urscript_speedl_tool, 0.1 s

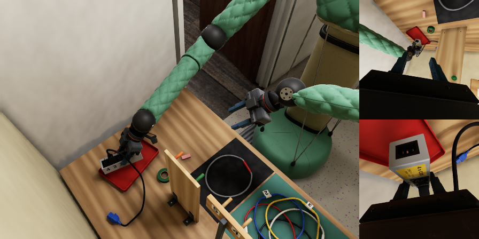R -285 1062 550, -53 79 -32, 40 -10 -91, 50. L 153 814 562, -72 69 5, 6 13 -99, 56. Camera 1170, -4 82 57, 100 4 0

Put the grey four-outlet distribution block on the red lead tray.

speedl(in_tool([0.057, -0.064, 0.018, 0.06, -0.08, -0.44]), a=5) # right
rq_move(163) # right
speedl(in_tool([-0.003, 0.000, -0.014, 0.00, 0.00, 0.00]), a=5) # left
rq_move(126) # left
